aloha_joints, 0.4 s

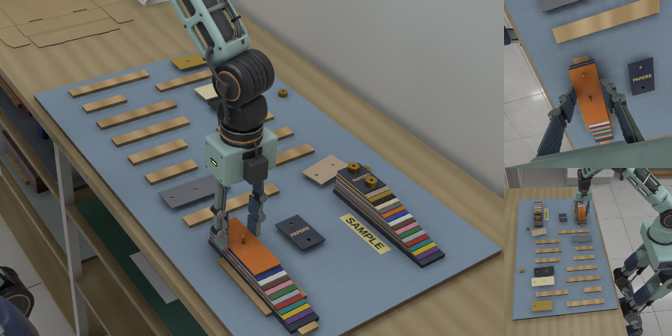R joints 15 47 -37 103 39 43 17, 395 -343 67, 1 -2 -100, 100 1 1, 49. Torso joints 397. Base. Camera -142 -1113 894, 47 65 -60, 83 -55 5
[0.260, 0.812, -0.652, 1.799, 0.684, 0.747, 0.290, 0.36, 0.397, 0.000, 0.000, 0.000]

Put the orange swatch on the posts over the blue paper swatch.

[0.260, 0.813, -0.652, 1.798, 0.684, 0.747, 0.290, 0.47, 0.397, 0.000, 0.000, 0.000]
